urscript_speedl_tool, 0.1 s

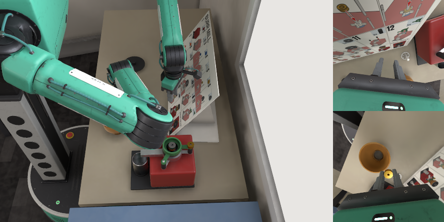R -154 1002 779, 0 100 0, 68 0 73, 24. L 27 965 815, -1 100 -1, -43 -1 -90, 30. Base. Camera 1887, 0 79 61, 100 0 0

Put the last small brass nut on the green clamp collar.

speedl(in_tool([-0.203, -0.087, -0.064, -0.07, 0.02, -1.06]), a=5) # right
rq_move(225) # right
speedl(in_tool([0.000, 0.000, 0.000, 0.00, 0.00, 0.00]), a=5) # left
rq_move(185) # left
set_base([0.000, 0.000, 0.00])
